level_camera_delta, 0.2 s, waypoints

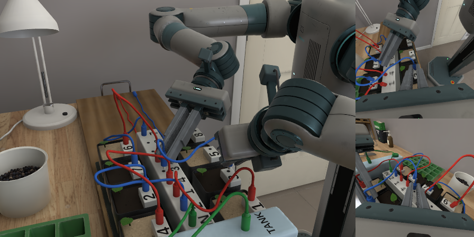R -24 372 569, -46 50 -73, -84 0 54, 12. L 101 370 548, -17 71 69, 97 0 24, 12. Base. Camera 520, 0 46 89, 100 1 0

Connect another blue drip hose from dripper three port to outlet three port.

R500500501500500500488 L500500501500500500488 B500500500
